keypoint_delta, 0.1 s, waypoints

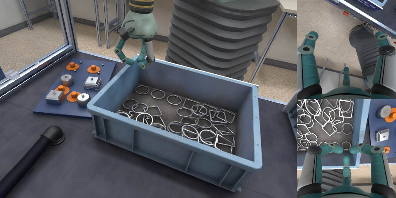R -13 294 493, -3 100 -6, -61 3 79, 19, tips 0 -18 133, 15 8 133, -15 9 133. L 704 65 608, 0 100 0, -83 0 -56, 142, tips 0 82 147, 71 -41 147, -71 -41 147. Base. Camera 443, 5 65 76, 100 -7 0

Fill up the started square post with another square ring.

R518507495507499495494499496t500500500i501500500m499500500 L500500500
